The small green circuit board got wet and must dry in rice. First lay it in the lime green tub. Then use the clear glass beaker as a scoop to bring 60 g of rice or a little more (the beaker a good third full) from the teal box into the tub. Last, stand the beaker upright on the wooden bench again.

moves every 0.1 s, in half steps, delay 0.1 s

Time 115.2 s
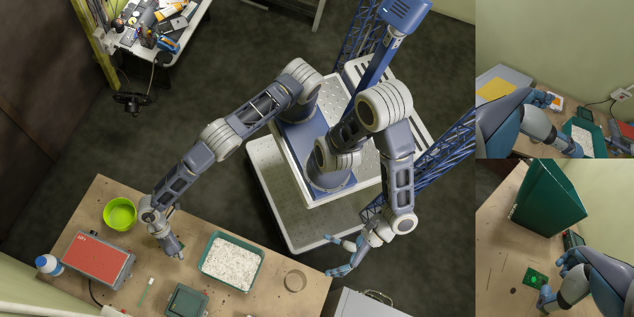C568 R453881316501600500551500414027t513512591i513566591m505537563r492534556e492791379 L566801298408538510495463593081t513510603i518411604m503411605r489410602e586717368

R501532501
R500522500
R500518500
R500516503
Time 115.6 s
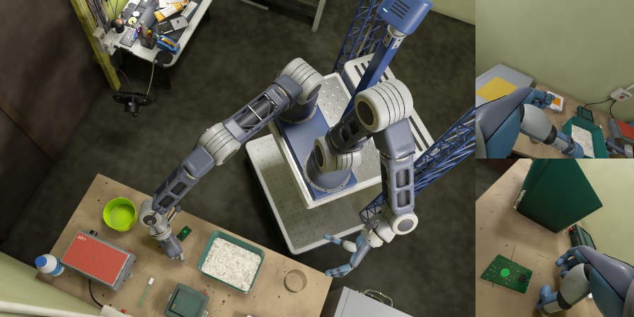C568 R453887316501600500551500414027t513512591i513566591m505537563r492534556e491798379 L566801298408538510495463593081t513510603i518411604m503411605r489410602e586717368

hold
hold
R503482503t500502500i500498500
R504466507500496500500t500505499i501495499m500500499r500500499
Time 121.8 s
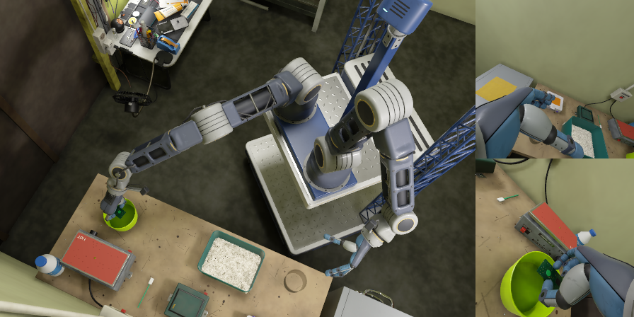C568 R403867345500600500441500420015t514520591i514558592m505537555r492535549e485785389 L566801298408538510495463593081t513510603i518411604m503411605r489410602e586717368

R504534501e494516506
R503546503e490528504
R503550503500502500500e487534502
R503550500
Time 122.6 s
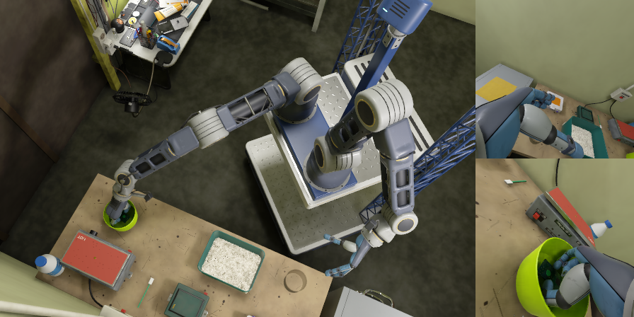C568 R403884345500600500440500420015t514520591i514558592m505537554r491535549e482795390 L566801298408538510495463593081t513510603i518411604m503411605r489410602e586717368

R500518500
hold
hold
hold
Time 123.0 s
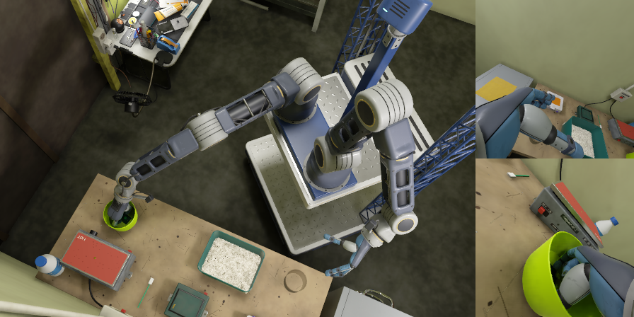C568 R403888345500600500440500420015t514520591i515558592m505538554r491536548e482799390 L566801298408538510495463593081t513510603i518411604m503411605r489410602e586717368

R501498501
Rt500502499i500496498
Rt500501500i500498500
Rt500499500i500501500
Rt499497500i500503500
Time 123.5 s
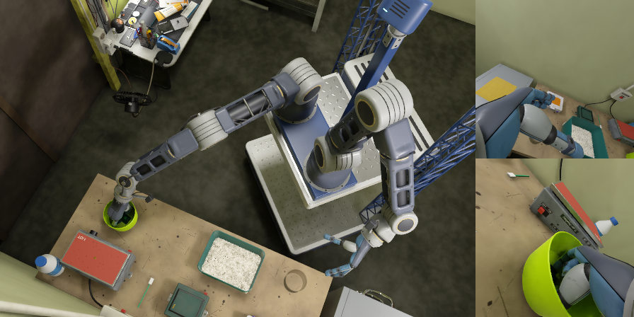C568 R403888345500600500440500420015t514520591i514558592m505538554r491536548e482799390 L566801298408538510495463593081t513510603i518411604m503411605r489410602e586717368

hold
Rt500499500i500503500m500499503r500499503
R501494501m500500505r500499504 L503502500
R501476501m500500505r500499504 L510516493496500501500
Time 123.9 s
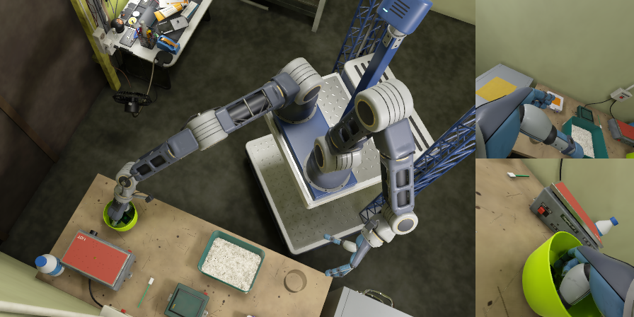C568 R403888345500600500440500420019t513517591i514561592m505537554r492536549e482799390 L566801298408538510495463593081t513510603i518411604m503411605r489410602e586717368

R501454499m500500504r500499503 L520536486492500503500
R501438499m500499503r500499503 L530560479490500504500
R501428501 L534578474487500504500
R500422503m500500502r500500502 L535592478484500504500
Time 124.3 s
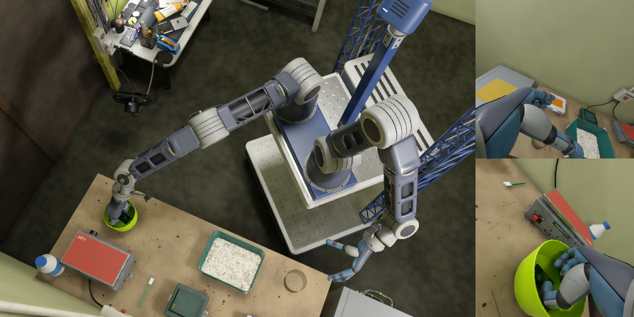C568 R403881345500600500440500420019t514518591i514562592m505537560r492534553e483792390 L569807295407537508495467594081t513510603i518411604m503411605r489410602e589720355

R501418504 L532600484483500506500
R506412514497504500500 L525604491480500506500
R510410532493512499500 L518606498480500506500
R515430559489522500500e517408539 L510608501482500504500e573616403
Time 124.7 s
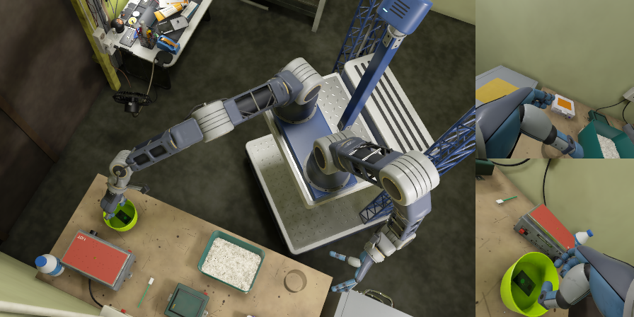C568 R403862346500600499439499421019t514518591i514562592m505537562r492534555e487780390 L576831290406533504497480598081t513510603i518411604m503411605r489410602e602735326

R520456582484530499500e513408558 L506608503482500504500
R525470592482532499500e512418565 L503602500483500506500
R528474592483532500500e512428565 L500592500484500504500
R528476592484534499500 L499570501487500504500
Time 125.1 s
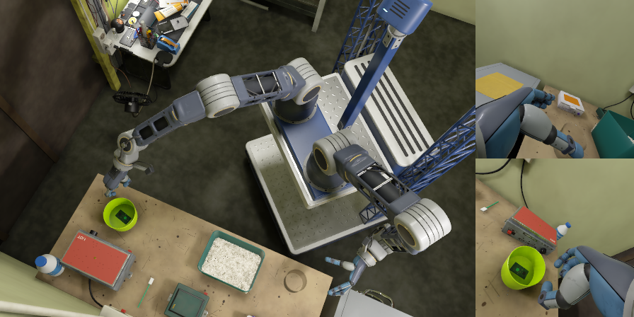C568 R407851362499599488424491435019t514518591i514562592m505537562r492534555e490760401 L578854290404529499497493600081t513510603i518411604m503411605r489410602e617762307

R526476590483534497500 L497546500492500503500
R526476590482532499500 L497522500
R526476590483532500500 L501506501
R526476590483534500500
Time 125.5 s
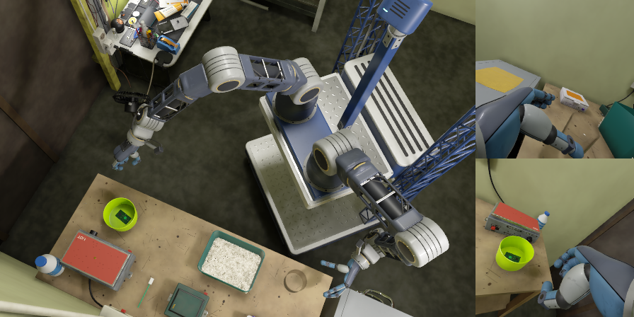C568 R413846381495597476410485458019t514518591i514562592m505537562r492534555e495748412 L577866290404527498497500600081t513510603i518411604m503411605r489410602e622777302

R525476592482534499500e526468520 L501498501
R525476592482534499500
R526476590483534500500
R526474590483534500500
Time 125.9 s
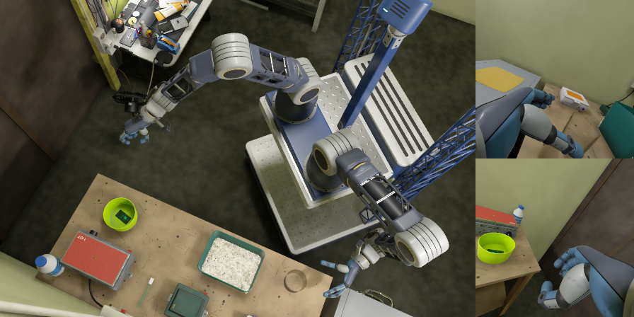C568 R419840400487593465403481485019t514518591i514562592m505537562r492534555e500740417 L577866290404527498497500600081t513510603i518411604m503411605r489410602e622777302

R526476590484532499500
R528476589483532497500
R528476589482534499500
R526476590483534500500
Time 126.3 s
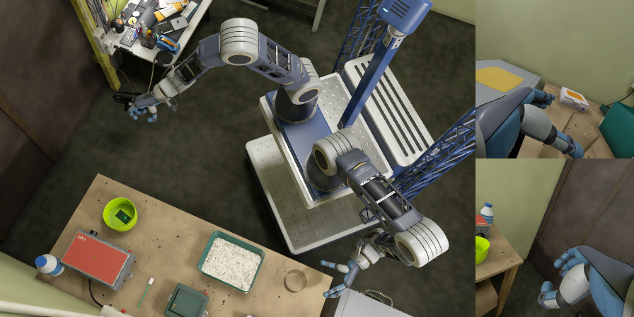C568 R424835420478588458402481512019t514518591i514562592m505537562r492534555e505735425 L577866290404528498497500600081t513510603i518411604m503411605r489410602e621777302

R526476590483532500500e520482528
R528476589483532500500
R526476587483534500500
R526474587483534500500
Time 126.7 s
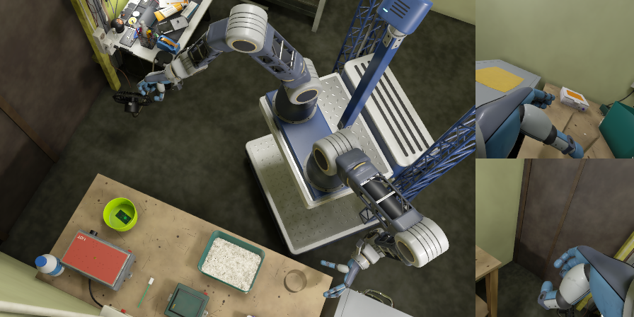C568 R430830439467582454409485538019t514518591i514562592m505537562r492534555e510730432 L577866290404528498497500600081t513510603i518411604m503411605r489410602e621777302

R528476589482534499500
R528476589482534499500
R528478586483532500500
R523480579486528500500
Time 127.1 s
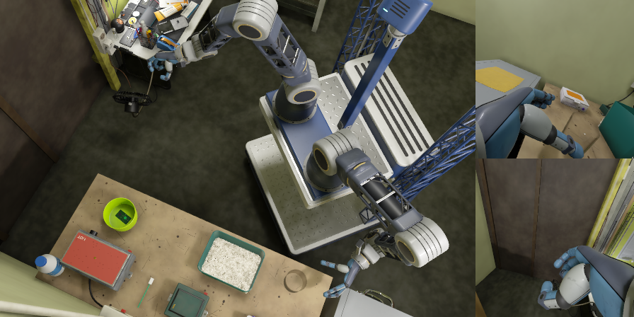C568 R434825456456576453420491560019t514518591i514562592m505537562r492534555e515727439 L577866290404528498497500600081t513510603i518411604m503411605r489410602e621777302

R520482568487526499500
R516486549490520499500
R512490534494512500500
R506494517497506500500
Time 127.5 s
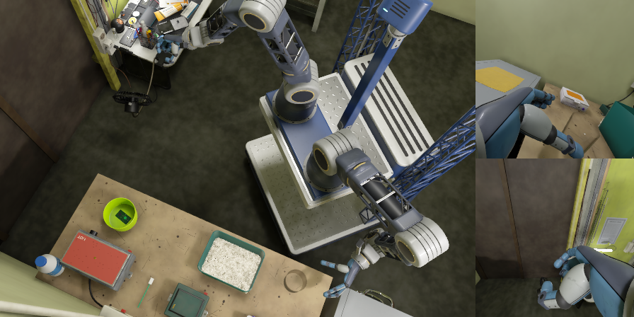C568 R439821473446571455436499577019t514518591i514562592m505537562r492534555e519725444 L577866290404528498497500600081t513510603i518411604m503411605r489410602e621777302

hold
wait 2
R501498501
hold
L503496500
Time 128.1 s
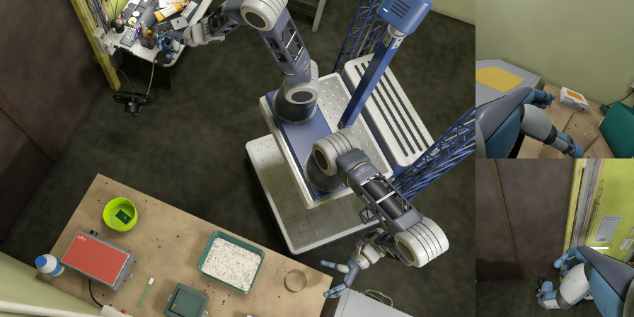C568 R440820475445571456438500578019t514518591i514562592m505537562r492534555e520725445 L577866290404528498497500600081t513510603i518411604m503411605r489410602e621777302

hold
L501498501
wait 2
L489512500
L473526499
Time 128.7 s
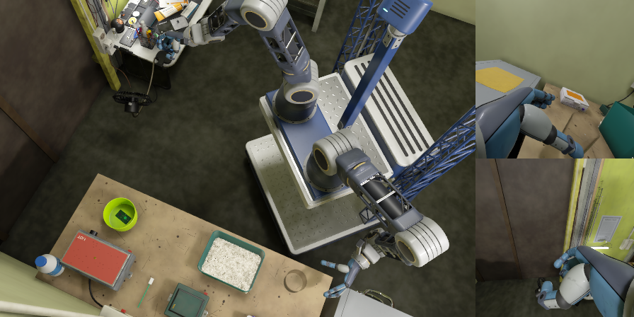C568 R440820475445571456438500578019t514518591i514562592m505537562r492534555e520725445 L578865290404528498497500600081t513510603i518411604m503411605r489410602e621776302

L462534499
L456536499
L452532498
L449524498
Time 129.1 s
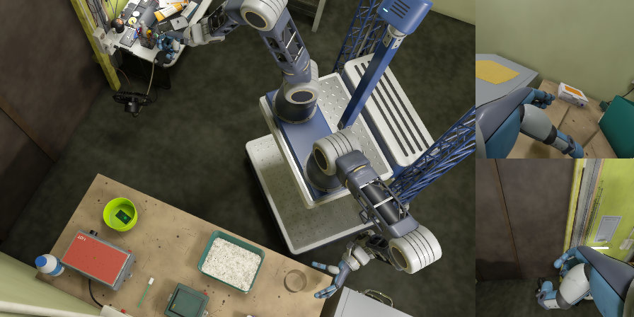C568 R440820475445571456438500578019t514518591i514562592m505537562r492534555e520725445 L570873289404527498497500600081t513510603i518411604m503411605r489410602e619784298

L453516499
L459512499
L466508500
L473506502
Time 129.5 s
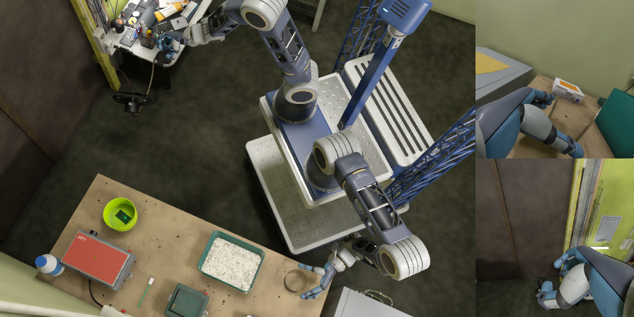C568 R440820475445571456438500578019t514518591i514562592m505537562r492534555e520725445 L559877289404527498497500600081t513510603i518411604m503411605r489410602e614790294

L486502500
hold
hold
Lt500496501i500505501m500505500r500505500
hold
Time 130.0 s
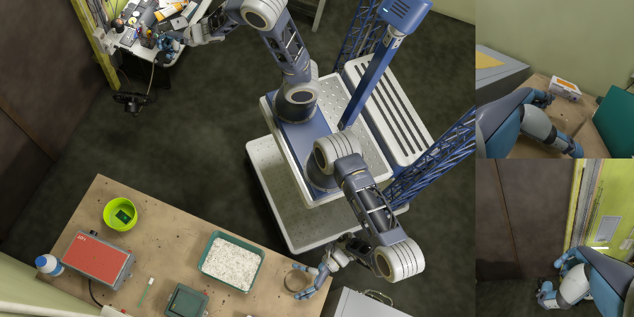C568 R440820475445571456438500578019t514518591i514562592m505537562r492534555e520725445 L556878289404528498497500600081t513510603i518411604m503411605r489410602e611792293

Lt500496501i500506501m500505500r500505500
Lt500494500i500505500m500505500r500505500
Lt500494500i500505500m500505500r500505500
Li500504500m500505500r500505500
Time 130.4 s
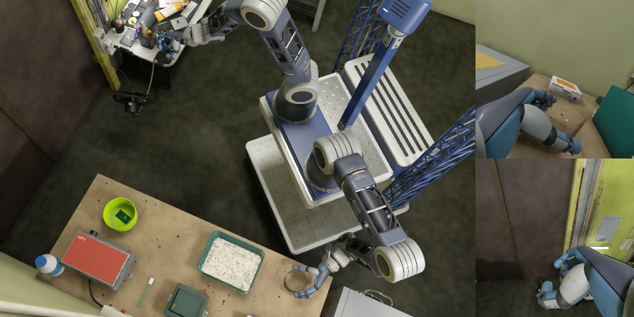C568 R440820475445571456438500578019t514518591i514562592m505537562r492534555e520725445 L556878289404528498497500600072t513503605i518420606m503418605r490418602e611792293

Lt500495500i500504500m500505500r500505500
Lt500499500i500499500m500505500r500505500
Li500499500m500501500r500505500
Lt500483501i500509501m500504500r500502500
Lt502465497i500519500m500508500r500504500
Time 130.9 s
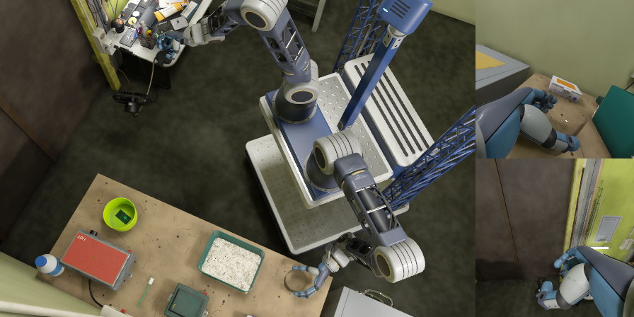C568 R440820475445571456438500578019t514518591i514562592m505537562r492534555e520725445 L556878289404528498497500600067t513501604i518421605m503422605r490423602e611792293

Lt503453490i499525498m500513499r500506500
Li499525498r500507500
Lt502456490m500514498
L500496500i500526498
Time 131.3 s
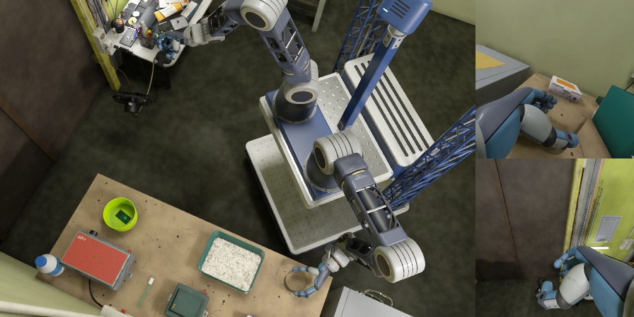C568 R440820475445571456438500578019t514518591i514562592m505537562r492534555e520725445 L556878289404528498497500600062t514497605i517422606m503423605r489423602e612792293

L500480500
L499460501499500496500t501457490
L492450503498502484500
L484450502500506475500
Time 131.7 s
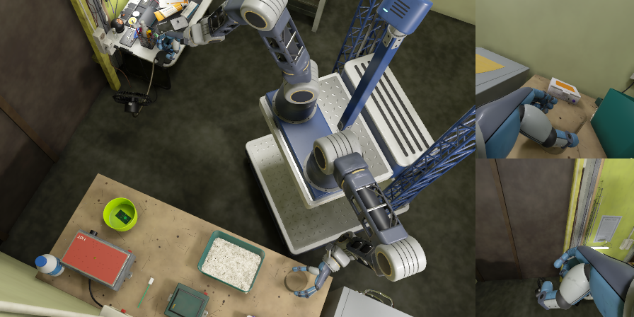C568 R440820475445571456438500578019t514518591i514562592m505537562r492534555e520725445 L555875289404528497497500600062t514497605i517422606m503423605r489423602e611787294

L482460499500508469500
L480470495500508466500
L480474489500508466500e439416530
L479474485500506466500e439418536
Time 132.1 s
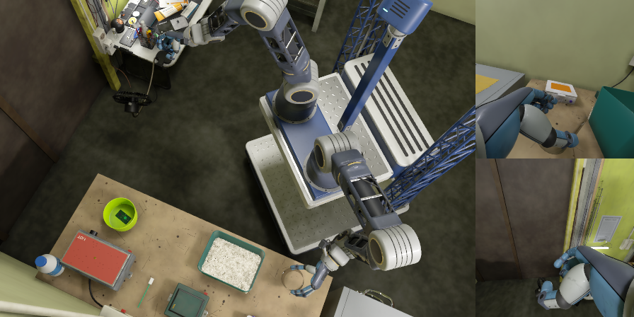C568 R440820475445571456438500578019t514518591i514562592m505537562r492534555e520725445 L552867289412547501502501600062t514497605i517422606m503423605r489423602e599767298

L477472483500506463500e432420543
L474470483500508463500e431422550
L473468485498508465500
L472464489498508465500
